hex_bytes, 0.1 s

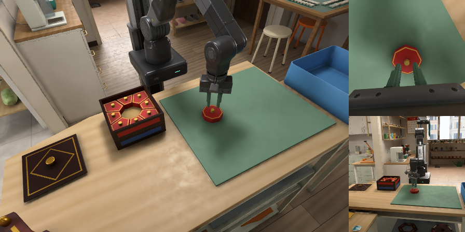R 121 541 579, 0 100 0, -99 0 16, 26. Base. Camera 616, -4 72 69, 100 6 0

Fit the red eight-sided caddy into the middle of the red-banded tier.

7FC806831800800800C35800800800
